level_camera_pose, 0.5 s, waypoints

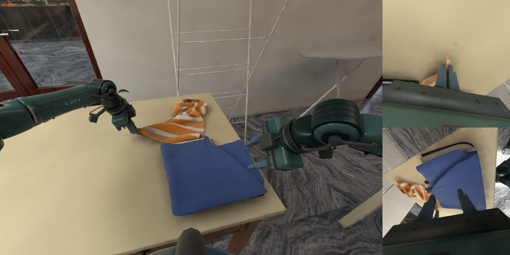R 165 351 302, -35 85 40, 0 42 -91, 53. L -231 449 517, 20 96 20, -24 -15 96, 4. Base. Head 0 40. Camera 649, 0 64 76, 100 0 0
R541588326465585540500542409053 L442612379520596520476485596004 B500500500 E500500

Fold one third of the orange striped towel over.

R541588325 L442612379520596520476485596001 B483575503
